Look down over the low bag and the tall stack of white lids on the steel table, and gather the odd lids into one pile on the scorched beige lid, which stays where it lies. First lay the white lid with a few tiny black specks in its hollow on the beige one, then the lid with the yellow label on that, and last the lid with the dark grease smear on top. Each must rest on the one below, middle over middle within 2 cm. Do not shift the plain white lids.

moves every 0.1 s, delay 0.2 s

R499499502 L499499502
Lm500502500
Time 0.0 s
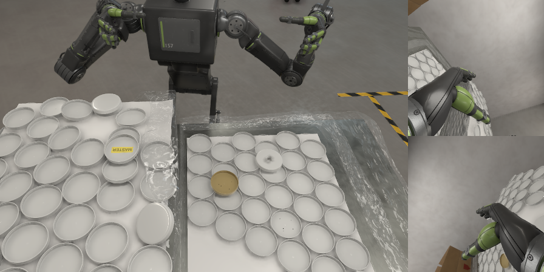C548 R445599448583486447446502416096t515488623i521606624m504606625r487607622l472604602e372664487 L563603447410483460461488592096t515512623i521394624m504394625r487393622l472396602e594682509

Li498500500m500519499r500511501l500502501
Li496500500m500544485r500542494l502524507
Li495500500m501554462r502563467l506554496
Lm502540457r503550448l507560468
Li498500500m502516470l505537455
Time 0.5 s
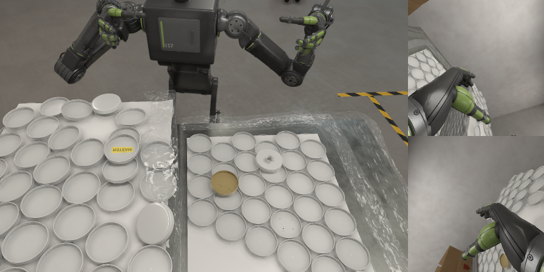C548 R445599448583486447446502416096t515488623i521606624m504606625r487607622l472604602e372664487 L563603448410483460462488592080t515512623i517394624m504440608r488439612l474425609e594682509

Lm501504488l501510466
Lm500501494l500500486
Lt500499500i500501500m500500495r500499495l500499494
L499501498500500499500t500496501i500504501
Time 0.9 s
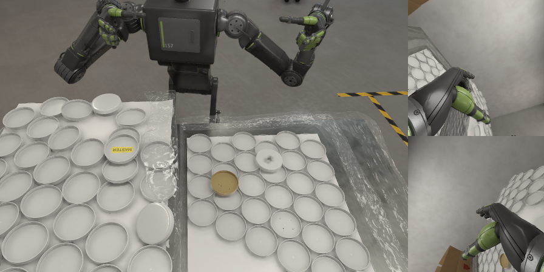C548 R445599448583486447446502416096t515488623i521606624m504606625r487607622l472604602e372664487 L563603448410483460462488592072t515512623i515395624m506456578r490461570l478462563e594682509

L499507492501500497500t500487503i500512503m500500497r500500496l501500497
L499514484503500494500t500499500i500499500m500501500r500500499l500500499
L500520477504499491500t500503499i500496499m500500501
L500526471505499488500m500500501
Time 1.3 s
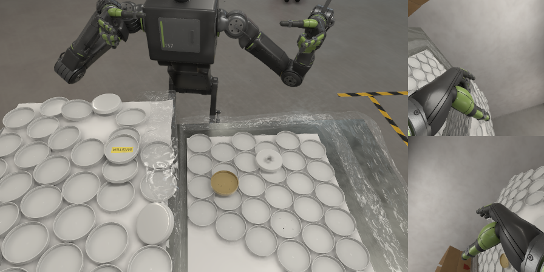C548 R445599448583486447446502416096t515488623i521606624m504606625r487607622l472604602e372664487 L563607443409488460461488591060t515504625i515402626m506457573r490461566l479461559e594683509

L500531465506499486500
L500534462506499485500t500501500
L500535461506498484500
L500535461506498484500
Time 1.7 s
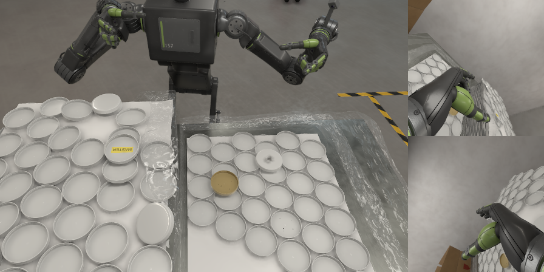C548 R445599448583486447446502416096t515488623i521606624m504606625r487607622l472604602e372664487 L563621428409509459458489590069t515510623i515396624m506457574r490460566l478461559e596680510

L500534461507498484500
L500535461507498485500
L501535461506498485500
L501535461506498484500
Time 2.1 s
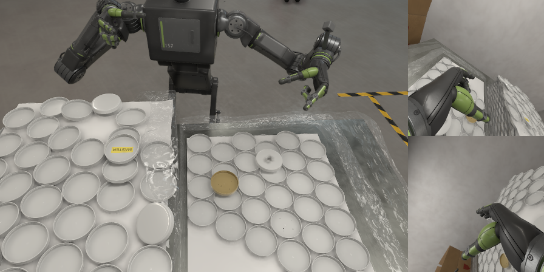C548 R445599448583486446446502416096t515488623i521606624m504606625r487607622l472604602e372664487 L563638411415534460454490588069t515510624i515396624m506457574r490460566l478461559e599673507

L500534461506498484500e492491473
L500534460507498485500
L499535460507498485500
L499535460506498484500
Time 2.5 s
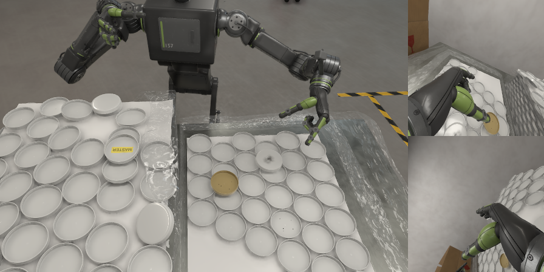C548 R445599448583486446446502416096t515488623i521606624m504606625r487607622l472604602e372664487 L564655393426556463451493587069t515510624i515396624m506457574r490460566l478461559e596669497

L498535460506498484500
L498536461506498484500
L498536462506498485500
L498538464506498486500
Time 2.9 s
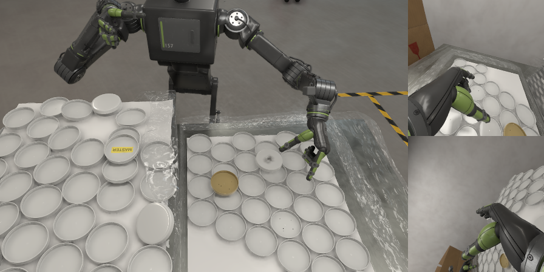C548 R445599448583486446446503416096t515488623i521606624m504606625r487607622l472604602e372664487 L564672376442575468449496586069t515510624i515396624m506457574r490460566l478461559e586668482

L497539467505499486500
L498538474504499489500
L498534482502499493500
L498527490
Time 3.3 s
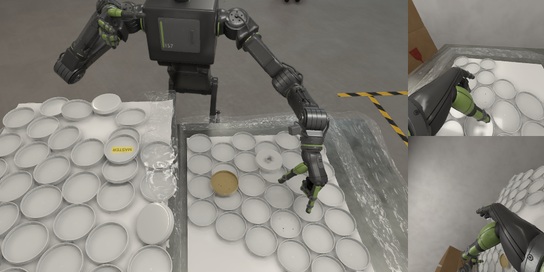C548 R445599448583486446446503416096t515488623i521606624m504606625r487607622l472604602e372664487 L564687363456586474448499585069t515510624i515396624m506457574r490460566l478461559e576666473

L499519496
L499511499
L499504501
L499501501
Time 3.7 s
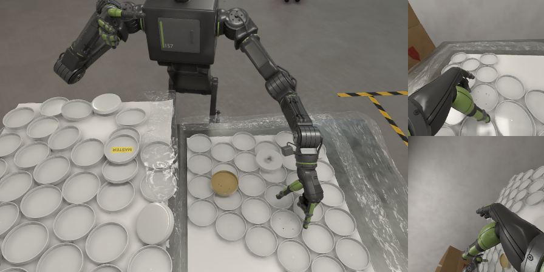C548 R445599448583486447446502416096t515488623i521606624m504606625r487607622l472604602e372664487 L565699359460588475447500585069t515510624i515396624m506457574r490460566l478461559e569668468

hold
hold
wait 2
L499498502
L499497503
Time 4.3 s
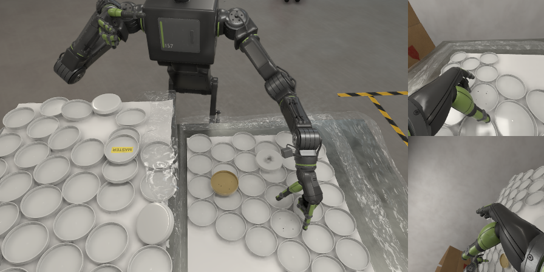C548 R445599448583486447446502416096t515488623i521606624m504606625r487607622l472604602e372664487 L564700358460588475447500585069t515510624i515396624m506457574r490460566l478461559e569668468

L499497503
L499497502
hold
hold
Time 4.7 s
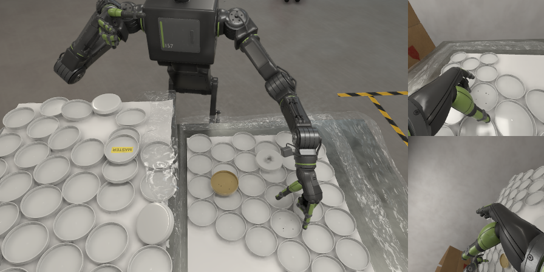C548 R445599448583486447446502416096t515488623i521606624m504606625r487607622l472604602e372664487 L564699359460588475447500585069t515510624i515396624m506457574r490460566l478461559e570668469

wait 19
L497505497
L494513492
L494519491500499499500
L496521494
L498516498
